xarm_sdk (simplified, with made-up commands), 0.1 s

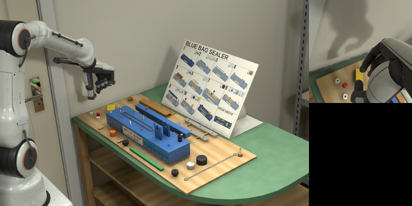R 555 347 101, 2 2 -100, 82 57 2, 11, tips 24 43 155, 25 90 157, 9 62 106, -14 57 94, -30 56 84. Base. Camera -321 -1293 960, 52 73 -44, 80 -60 -5
arm.set_servo_cartesian([554.6, 347.0, 101.2, 178.6, -0.1, 124.7])
arm.set_gripper_position(70)
arm.move_thumb(24.3, 43.4, 155.0)
arm.move_index(25.1, 90.1, 157.0)
arm.move_middle(8.8, 61.7, 105.7)
arm.move_ring(-14.4, 56.9, 93.5)
arm.move_little(-30.2, 55.6, 84.3)
base.move(0.0, 0.0, 0.0)

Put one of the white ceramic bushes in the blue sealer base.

arm.set_servo_cartesian([542.4, 366.7, 70.5, 178.1, -0.1, 121.6])
arm.move_thumb(24.4, 43.2, 155.0)
arm.move_index(25.0, 90.1, 156.9)
arm.move_middle(8.7, 61.8, 105.2)
arm.move_ring(-14.6, 57.0, 93.8)
arm.move_little(-30.1, 55.5, 84.5)
base.move(-0.1, -0.2, 0.0)
